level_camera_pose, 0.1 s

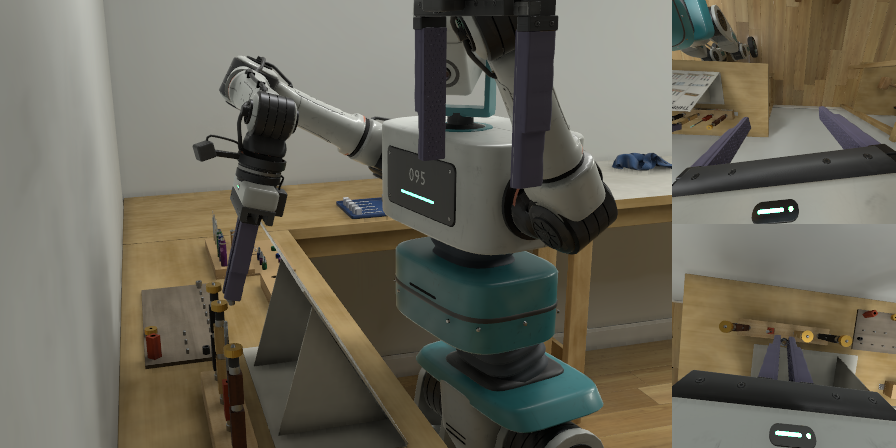R -160 392 1076, -26 96 -6, -23 0 97, 13. L 116 126 660, 0 100 0, 42 0 -91, 128. Base. Camera 635, -1 27 96, 100 2 0
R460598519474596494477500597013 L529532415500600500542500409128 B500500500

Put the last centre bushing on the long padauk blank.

R462599512474596493476500597000
